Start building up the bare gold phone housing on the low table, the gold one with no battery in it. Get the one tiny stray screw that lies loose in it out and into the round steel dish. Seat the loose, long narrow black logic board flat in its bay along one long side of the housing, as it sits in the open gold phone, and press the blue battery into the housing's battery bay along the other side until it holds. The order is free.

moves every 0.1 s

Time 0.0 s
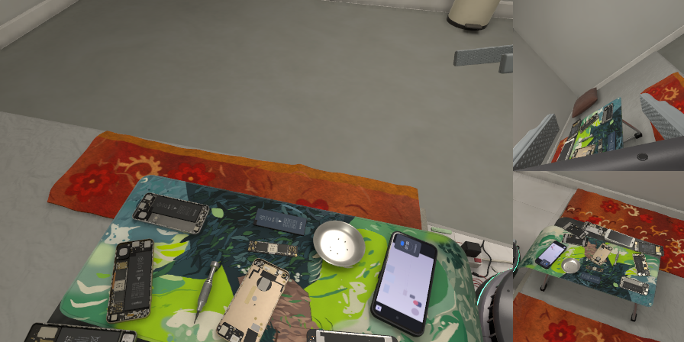C549 R583561365401511500505543590110e648474377

hold
R500503500
R500509500e500509500
R500514500e500514500
R500513500e499513500
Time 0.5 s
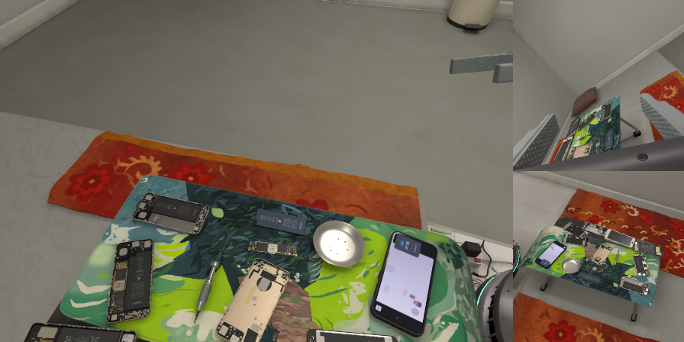C549 R583565365401511500505544590110e648478377

R500507500
hold
hold
hold
hold
R483510487502498494500
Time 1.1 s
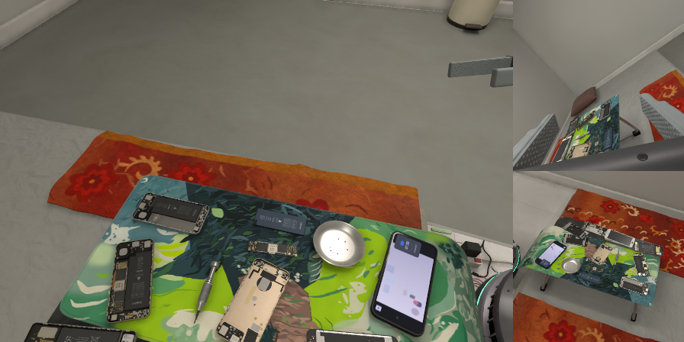C549 R583566365401511500505543590110e648480377

R466520474504496487500
R460523468505496485500
R462523469506496485500
R462523469506496484500
R462523469505496484500
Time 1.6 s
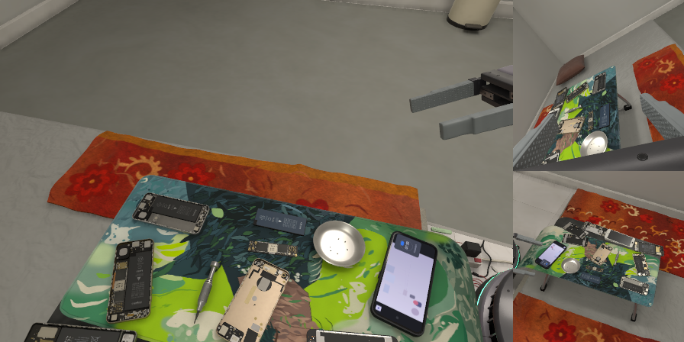C549 R562578349407536495508533594110e618475365

R462522469505496484500
R462523469506496484500
R463523469506496484500
R463522470505496484500
R463521470505496484500
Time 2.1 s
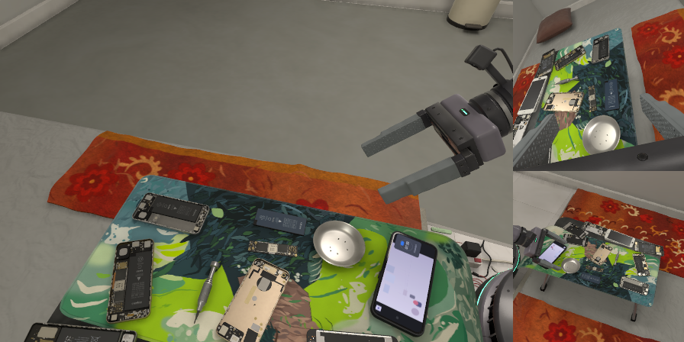C549 R542591333421561492507522597110e593470339

R463521470506496484500
R463521470506496484500
R464521470506495484500
R464521470505495484500
R465520471505496485500
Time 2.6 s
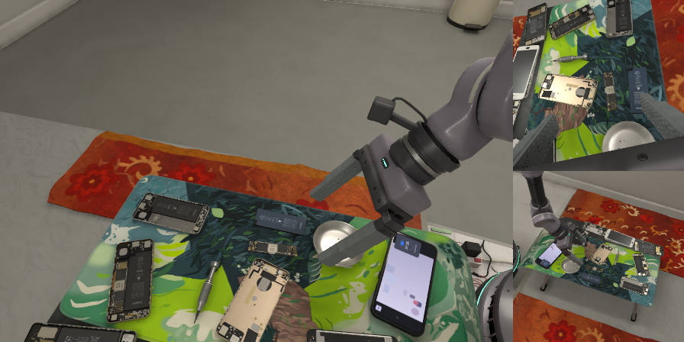C549 R521603316442581493503511599110e581471315

R472516476505497487500
R479511481504497490500
R486508488502498493500
R491506494502499496500
R493503496501500498500
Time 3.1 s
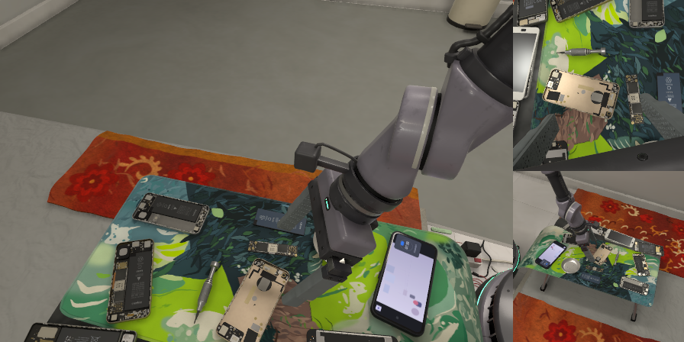C549 R510610307456590496499505600110e579479304

R494503496500500498500
R494503496500499497500
R494503496501499497500
R493503494501499496500
R490504492501499495500
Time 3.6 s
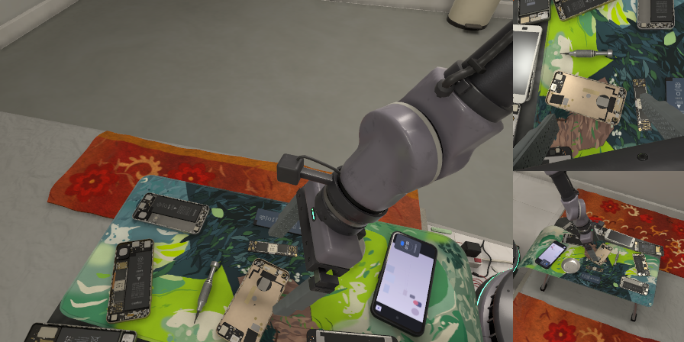C549 R506611304460591496497503600110e578483302

R486509489502499493500
R483511487503498492500
R489507493503499495500
R496502498
hold
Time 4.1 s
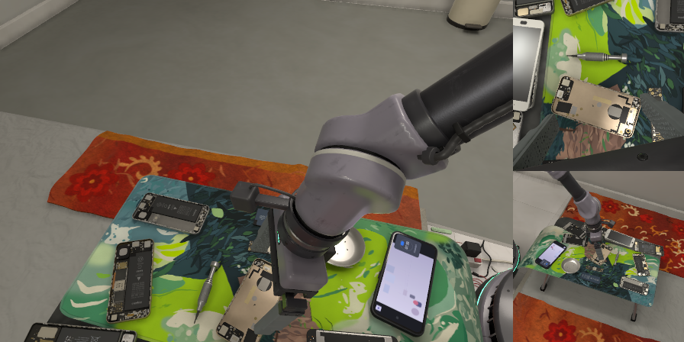C549 R500615300469595499496500600110e579495297

R500501500500500500500
hold
hold
R496504498500499502460
R493508496500497504460
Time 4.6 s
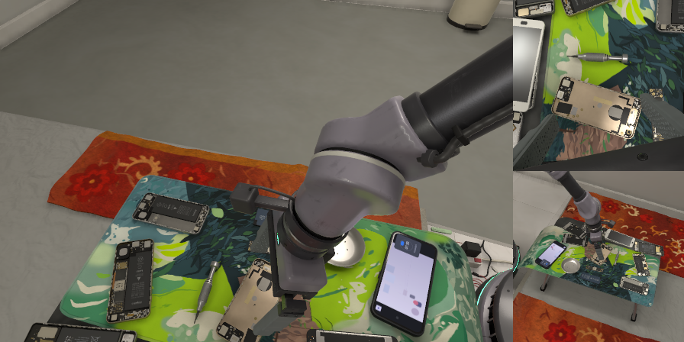C549 R500615299469595499496500600110e579496297

R492510495500497504460
R493510495499497504500
R495509496499498503460e506516499
R496506498500498502460
R498505498500499502460
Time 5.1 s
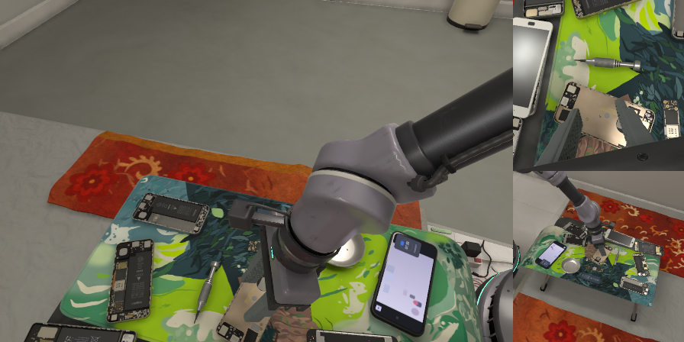C549 R496620297464593496490500600036e582505296

R499506499500500501478
R499505500
R499504500
R499504500
R500505500
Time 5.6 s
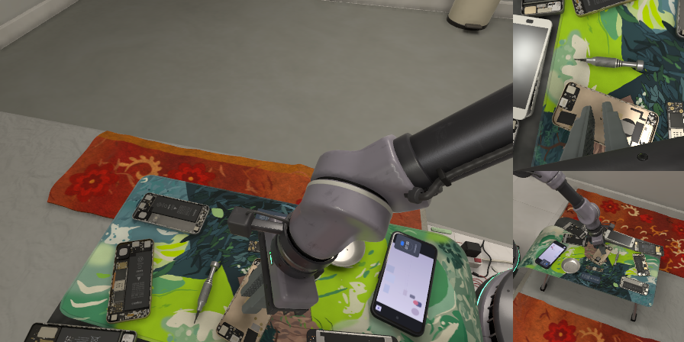C549 R496623297463593496490500600014e583509296

hold
hold
hold
R500503500
R501507499
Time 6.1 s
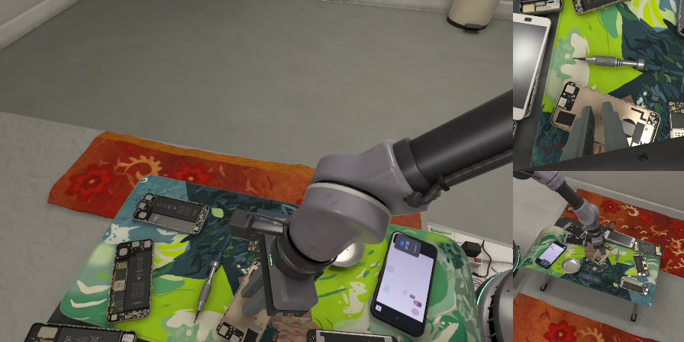C549 R496624297463593496490500600014e584512296

R501507499
R500505500499500501500
hold
hold
hold
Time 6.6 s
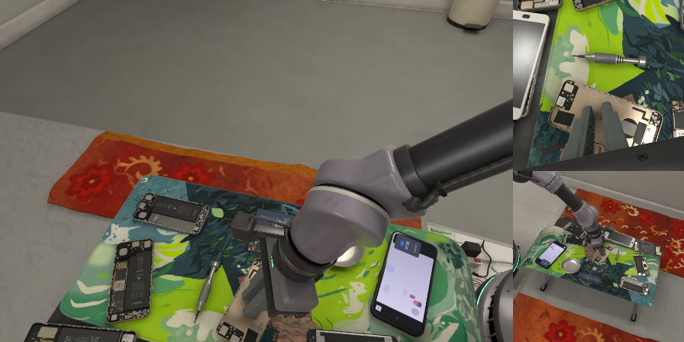C549 R496626297462592496490501600013e585514296

hold
R500501500
R499499500
R499500500
R500502500
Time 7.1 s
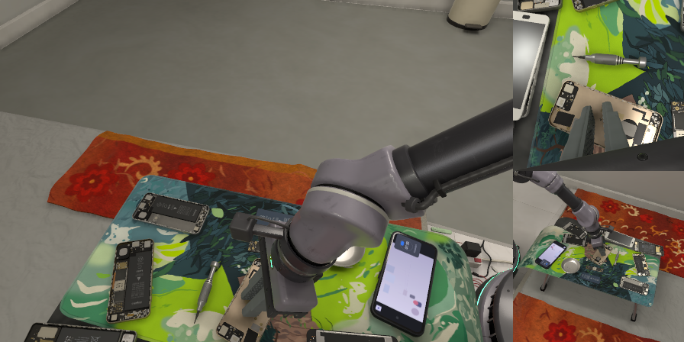C549 R496626297462592496490501600014e585515296

hold
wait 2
R500501500500500500497
hold
hold
R501502500500499500497
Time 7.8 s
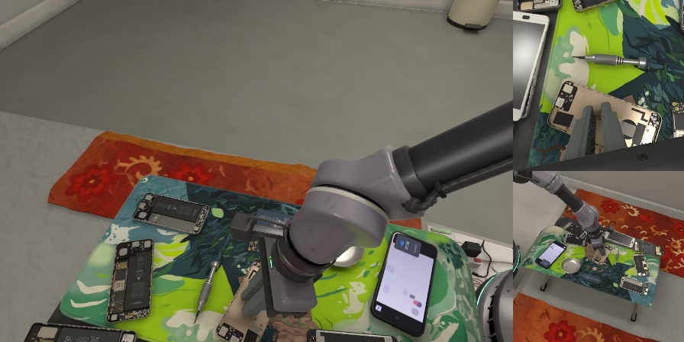C549 R496626297462592496490500599006e586515296

hold
R501502500500500500497
hold
hold
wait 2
R500497500
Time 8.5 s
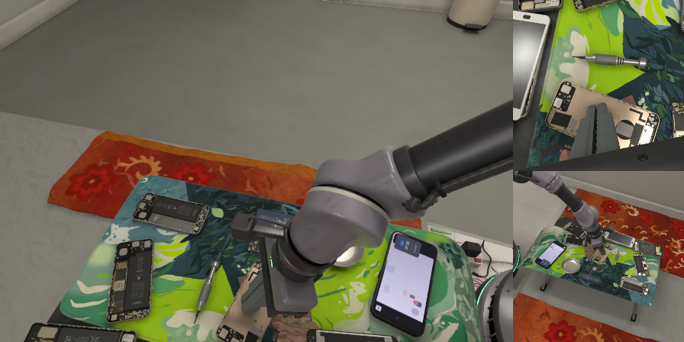C549 R496626297462592496489500599002e586515296

R501492500500500499500
R504484503500501499500
R511480507500502498500
R524487516500504495500
R536496524500505492500
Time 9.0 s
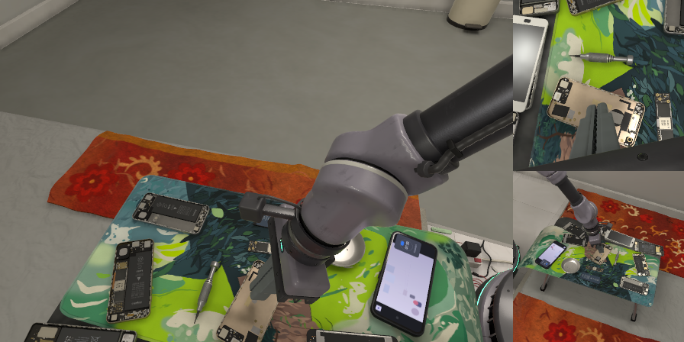C549 R501619300464593497493501600002e580497298

R541501528500506491500
R542502528500506491500
R542502528500506491500
R542501528500507491500
R542501528500507491500
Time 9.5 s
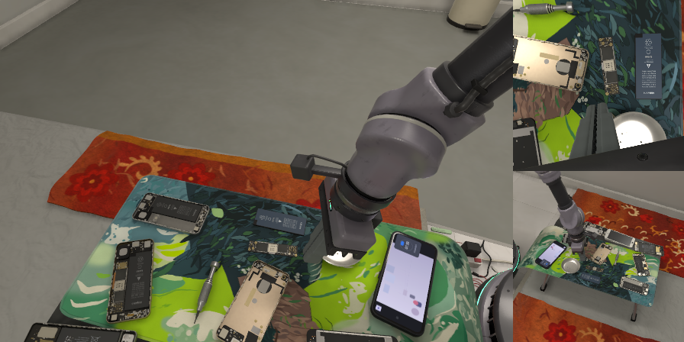C549 R523620315478598500505501600002e580485308

R539501527501506492500
R524501517501503495500
R509501505500501497500
hold
hold
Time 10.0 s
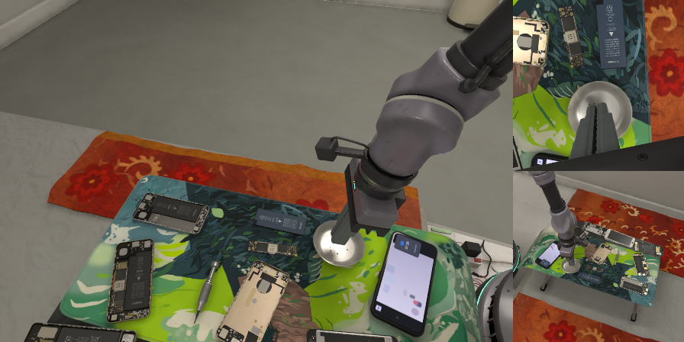C549 R534620323485599501510501599002e581482313

R500506500501500499500
R500511500
R500511500
R500508500500500500513
R500504500
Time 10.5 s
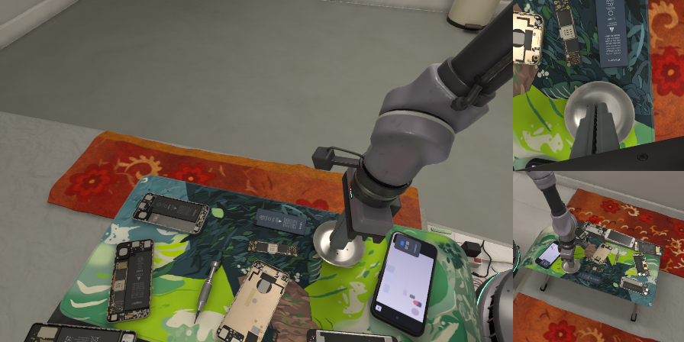C549 R534624322487599502510500599002e581487312

hold
hold
hold
hold
hold
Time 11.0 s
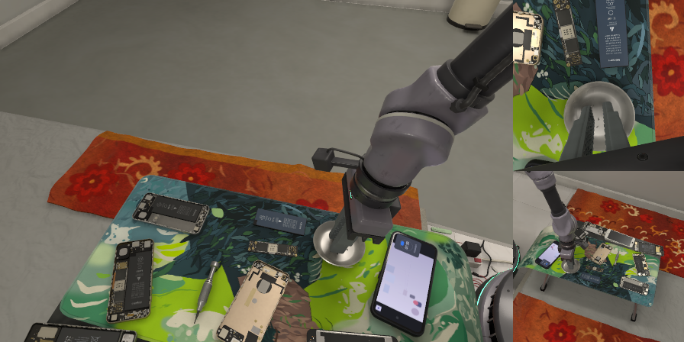C549 R534625322486599502510500599015e581487312

hold
hold
hold
hold
hold
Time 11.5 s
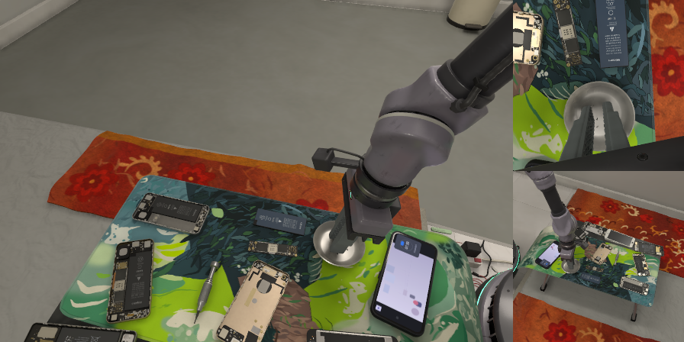C549 R534625322486599502510500599015e581487312

hold
hold
hold
hold
hold
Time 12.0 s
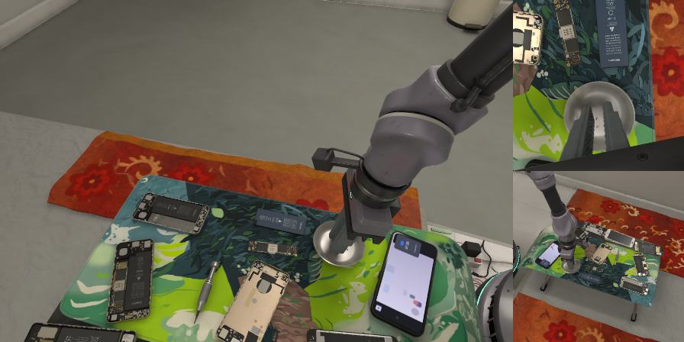C549 R534625322486599502510500599015e581487312

R495491500500500501516
R489482499500501503500
R476487497501501506500
R465497496501501509500
R459501496501501511500
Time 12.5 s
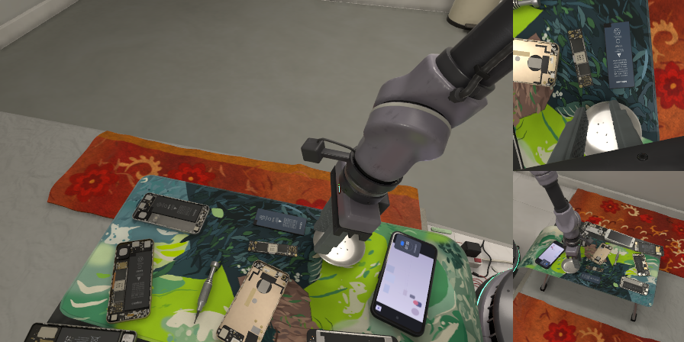C549 R524620322478598503511500599031e580485311

R461502496501501511500
R476501497501501507500
R491500499
hold
R500501499500500501500
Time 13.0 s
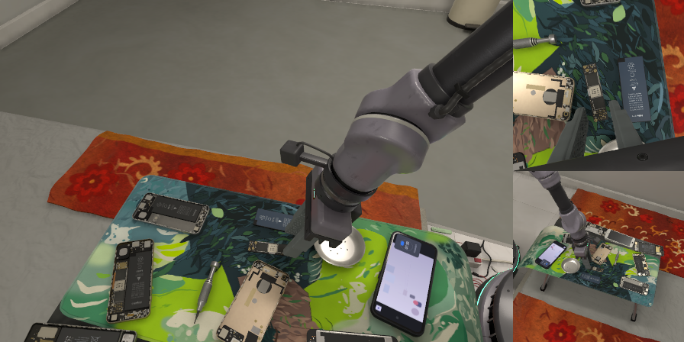C549 R514620321469595504513500599031e580490309

R500500499
hold
hold
hold
R500508500
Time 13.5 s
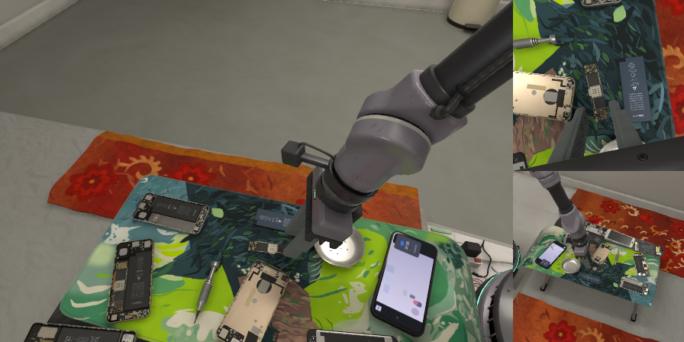C549 R514620320468595504513500599031e580490308

R499515500
R499515500
R501511500500500501500
hold
hold
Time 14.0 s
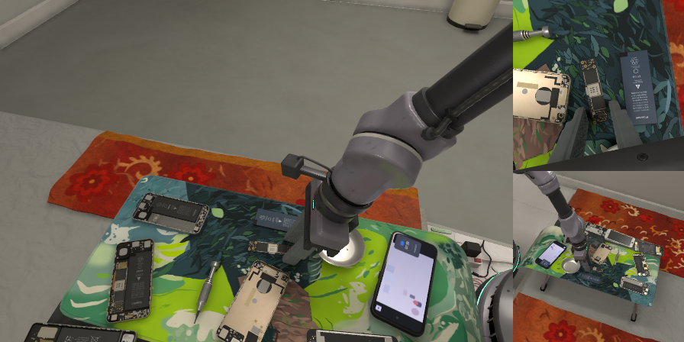C549 R514626320468594504513500599031e581497308

R499501500
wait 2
R499500500500500500496
hold
R500501500500500500496
R500500500500500500496
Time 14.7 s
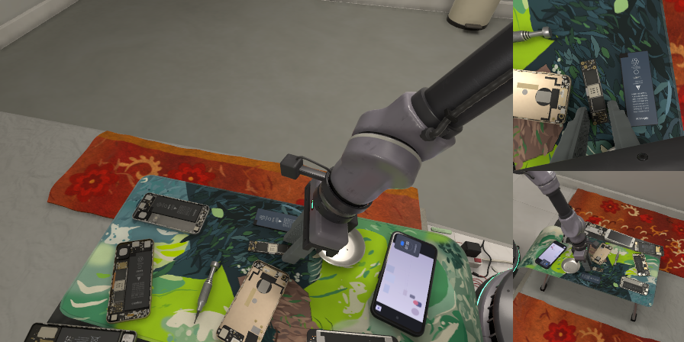C549 R513626320468595504513500599027e581497308

hold
R500500500500500500496
hold
R500500500500500500496
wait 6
R499487499500498500500
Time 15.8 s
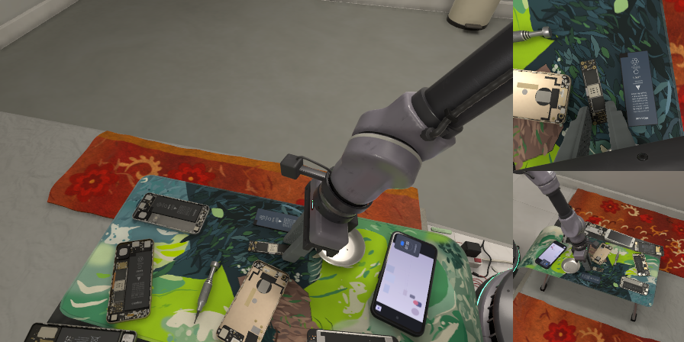C549 R513626320468595504513500599022e581497308

R499476497500495500500
R498480495501490500500
R497492492501484499500
R497498491501482499500
R496499491502482500500
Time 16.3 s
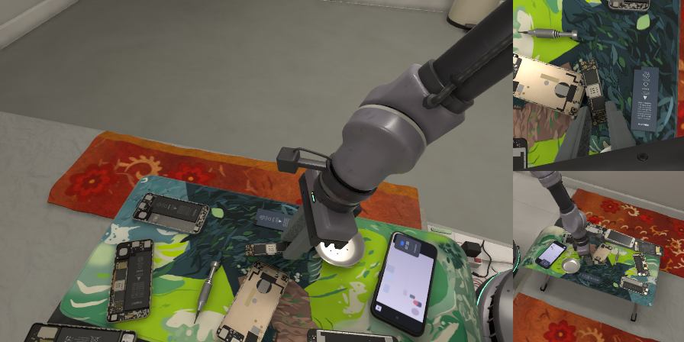C549 R512619317468595499491498600022e580490309

R495499491502482501500
R496500491501482500500
R497500492501482500500
R497500492501482500500
R496500492501483500500
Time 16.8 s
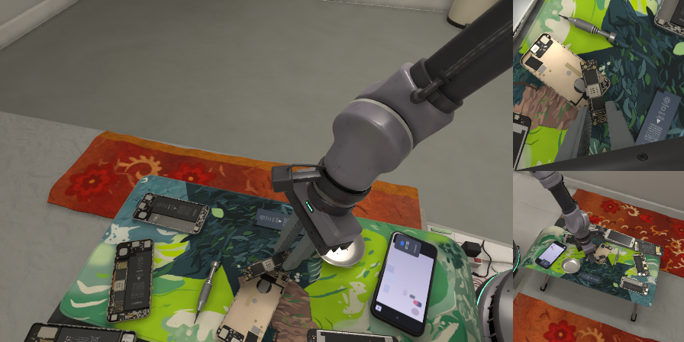C549 R511619313469595492461495592022e580492309

R496500491501483500500
R497500491502482501500
R497499492502482501500
R497499492501482500500
R497500492501482500500
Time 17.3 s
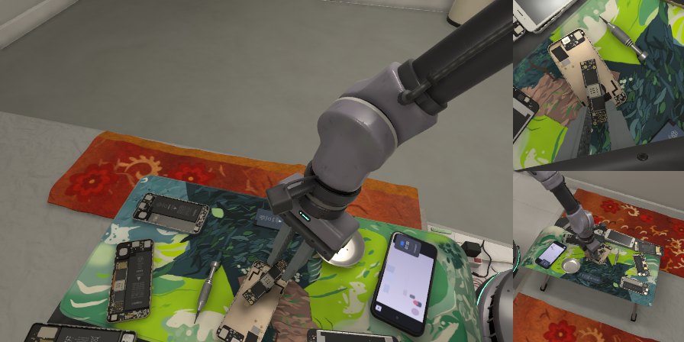C549 R509618308473595485430491571022e581496308

R497501492502483500500
R497501492502483500500
R497505492501484500500
R497508494501487500500
R499506497500493500500
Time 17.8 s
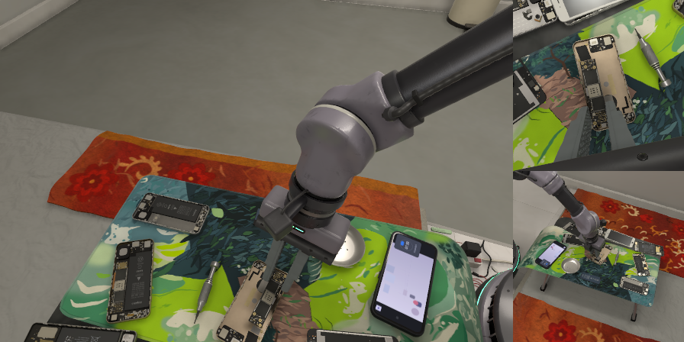C549 R507620304479596480412490546022e583506306

R499502499500498501500
hold
hold
R501504501
R501507501
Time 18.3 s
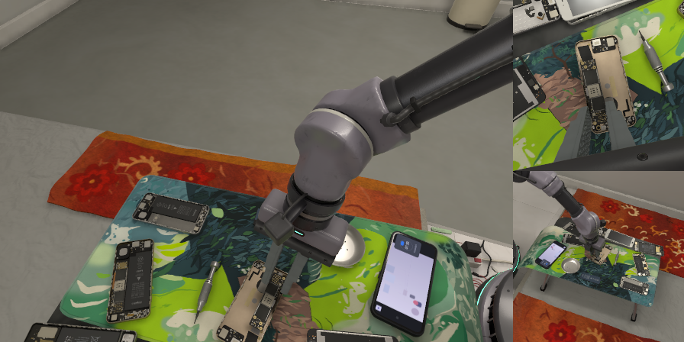C549 R507622303479596480411490544022e584508306

R500507500
R500506500
R499504500
hold
hold
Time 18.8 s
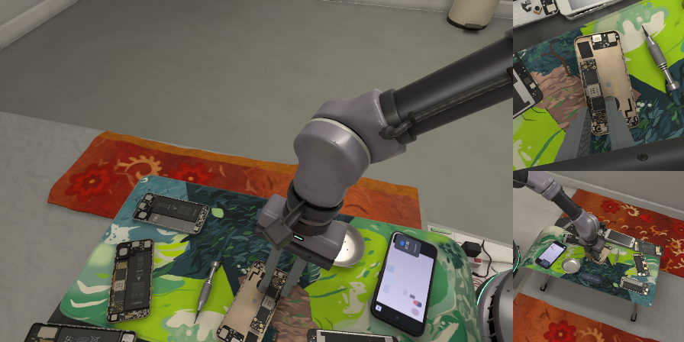C549 R507624303479596480411489544022e586513306

hold
hold
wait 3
R501500499
hold
hold
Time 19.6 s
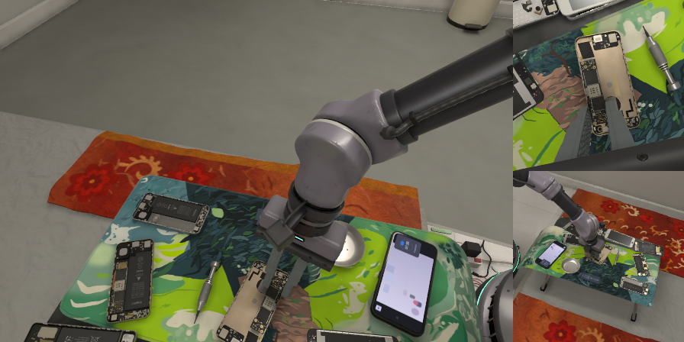C549 R507624303478596480411489544022e585512306

hold
R499500501
hold
hold
hold
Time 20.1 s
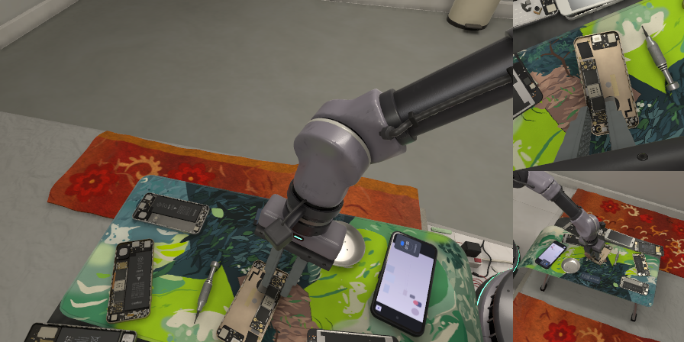C549 R507624303479596480411489544022e586513306

R500498500
R501497500
R500499500
R500502500499500499500
R500502500
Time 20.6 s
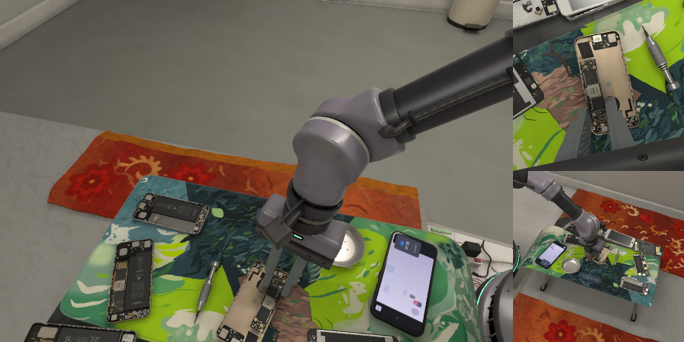C549 R507624303479596480411490544022e586513306

R500501500
hold
hold
R500500500500500500510
R500500500500500500506
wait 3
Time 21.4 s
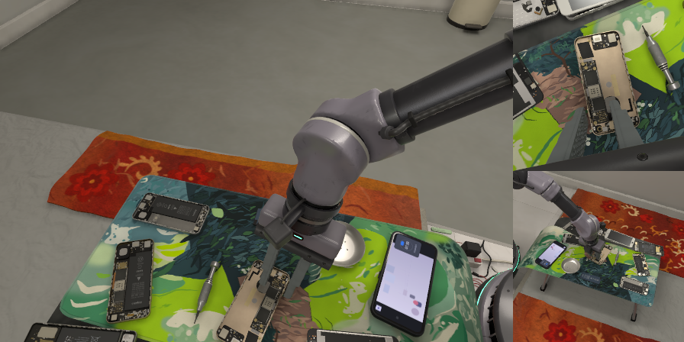C549 R507624303479596479411490544032e586514306

hold
hold
hold
R500489502502496501519
R501480505504492501500
R502484509505487501500
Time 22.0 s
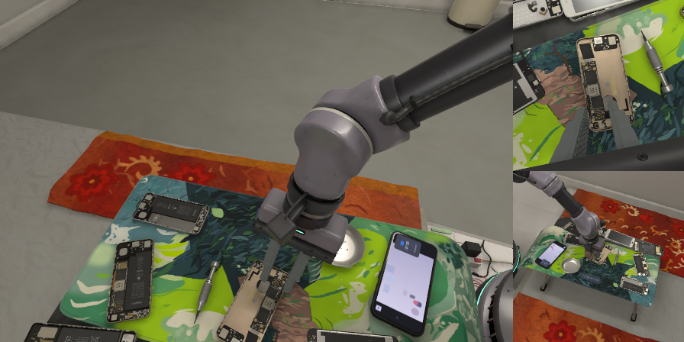C549 R507620304479596481409488539028e583505307

R503494511507484501500
R503500511507483501500
R502501511507482502500
R502501512508482502500
R502500511508483502500
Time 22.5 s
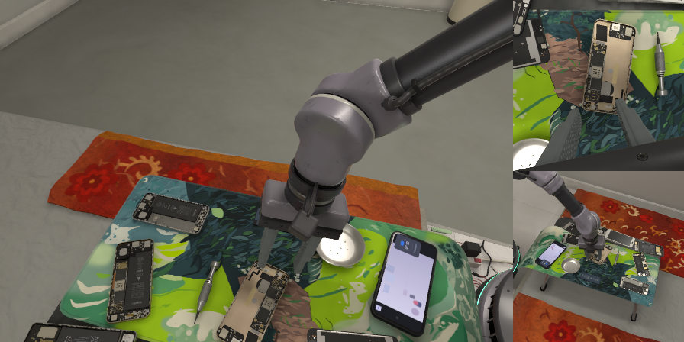C549 R508619310481597486402482509047e582503308

R502501511507483502500
R502501512507483501500
R502501512508483501500
R502500512508483502500
R502500512508483502500
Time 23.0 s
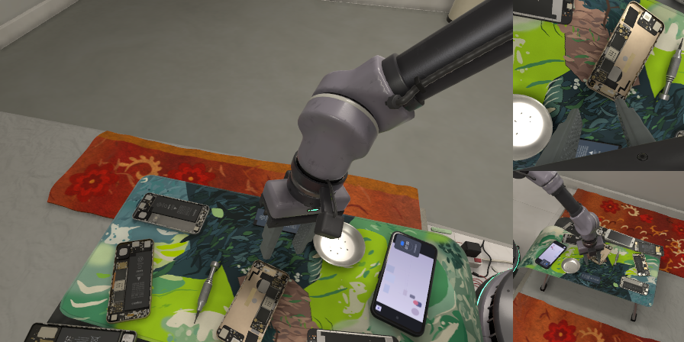C549 R509619316481598494406480474047e582501309

R502501511507483502500
R502501511507483502500
R501501512508483502500
R501501512508483502500
R502501511507483502500
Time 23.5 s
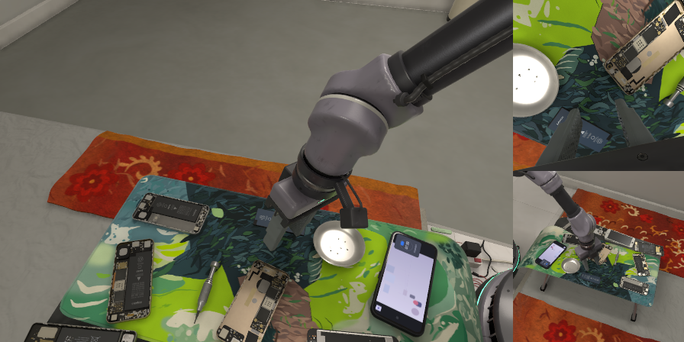C549 R510620323478597501421482442047e582498310

R502500511507483502500
R501500511508483502500
R501500511508483502500
R501501512507483502500
R502501512507483501500
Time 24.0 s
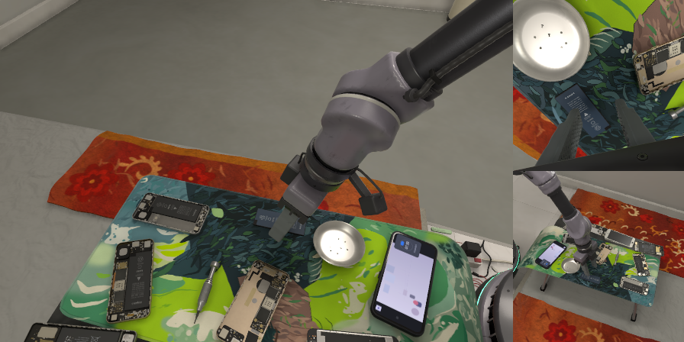C549 R511620330472596506448490415047e582495313

R502501511508483502500
R501500511508483502500
R500500510507484502500
R501500506504490501500
hold
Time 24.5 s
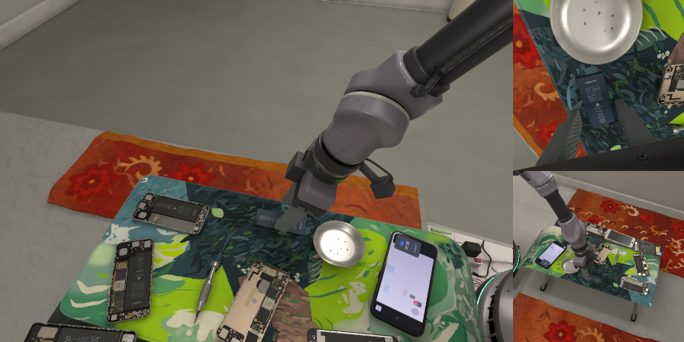C549 R512620335467594509475500403047e582494315

R500500501
hold
R500502500
R500508500
R499514500
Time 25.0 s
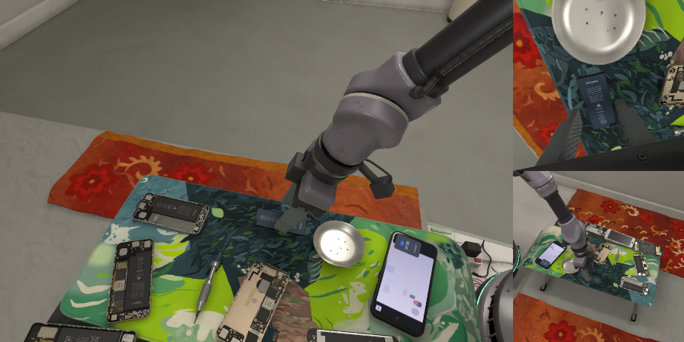C549 R512622335467594509475501403047e583496315

R500514500
R500510500
R500505500
R500502500
hold
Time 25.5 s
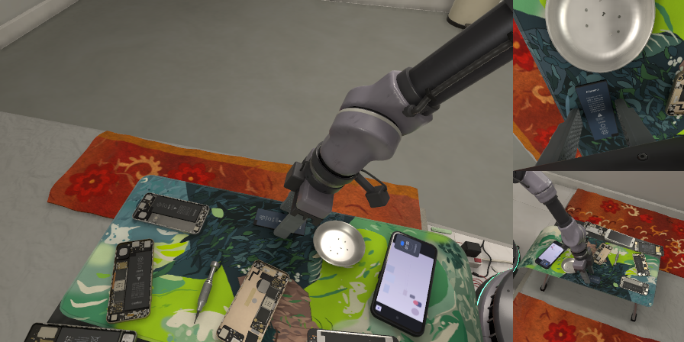C549 R512626335467594509475500403047e584502315

hold
R500501500500500500496
hold
R500500500500500500496
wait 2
R500501500500500500496
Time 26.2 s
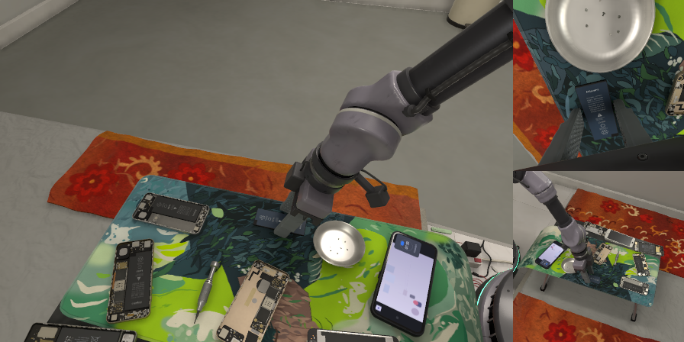C549 R512626335467594509475500403039e584502315

hold
R500500500500500500496
hold
R500501501500500500496
R500501501500500500505
hold
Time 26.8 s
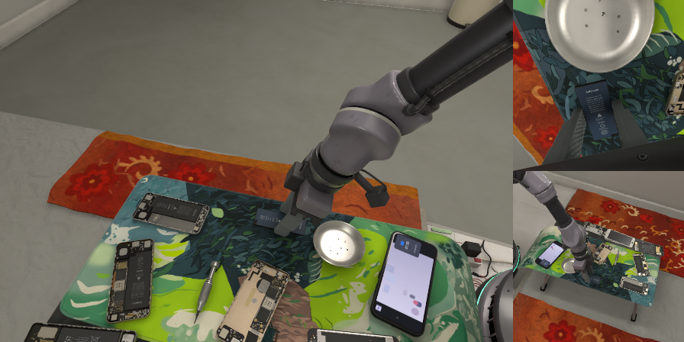C549 R512626335467594509475500403038e584502315

hold
R500496500500496500500
R500492500500491500500
R500493499500487500500
R500497498500484500500
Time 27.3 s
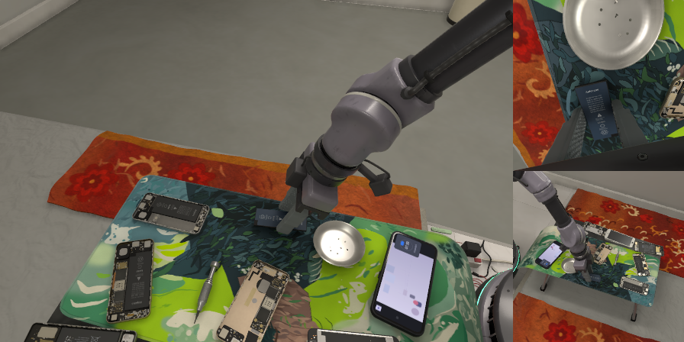C549 R512624335466594504490500401038e584499316

R499499498500483500500
R500500498499482500500
R500500498499482500500
R500500498500482501500
R501501498500482500500
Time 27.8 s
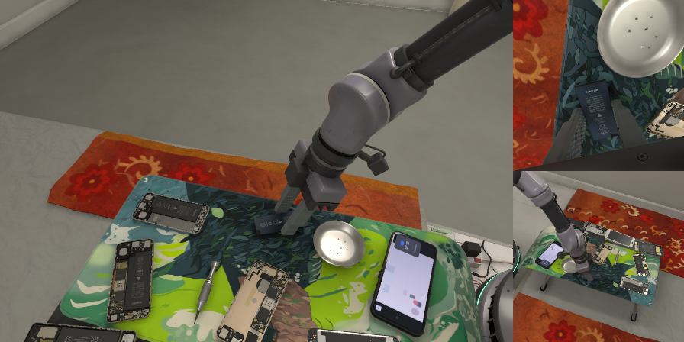C549 R512624334467594492523500403038e585501320

R501501498500482500500
R501500498500482500500
R501501499499484500500
R500504500499489500500
R500508500500495500500
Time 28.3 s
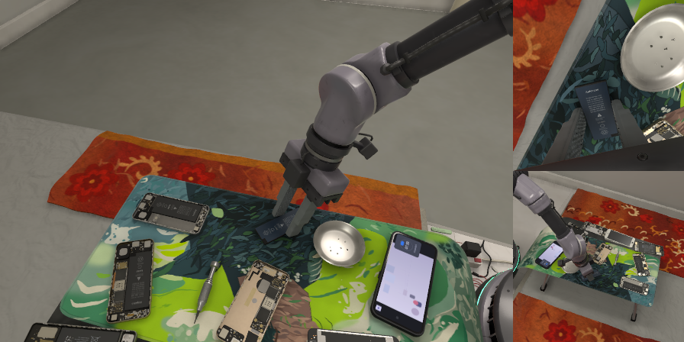C549 R512625333471594483548499412038e589509322

hold
R499502500500500501500
hold
R500500500
hold
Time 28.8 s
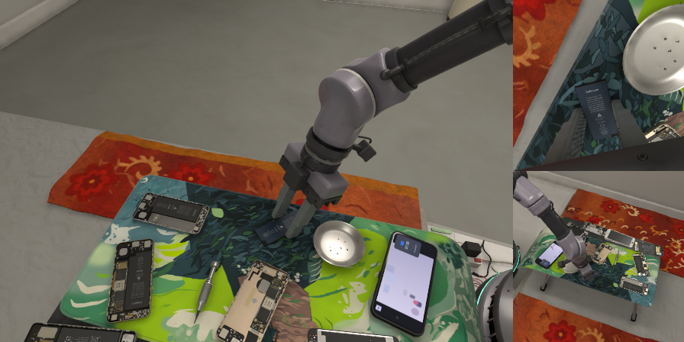C549 R512626333470594483549500413038e590511322

hold
R500500500500500500510
R500500500500500500506
hold
hold
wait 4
